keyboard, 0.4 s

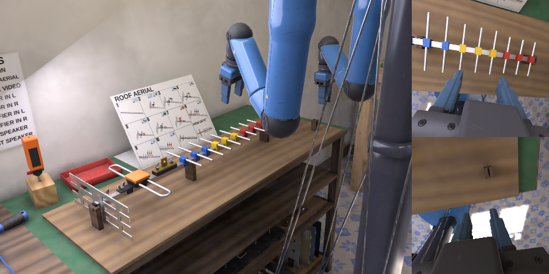R 470 497 1546, 0 100 0, 70 0 71, 31. L 72 379 1274, -10 94 33, 71 -16 69, 57. Base. Camera 666, -2 38 92, 100 4 0

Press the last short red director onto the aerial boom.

L> a58 f19 s101 k5 q1 j3
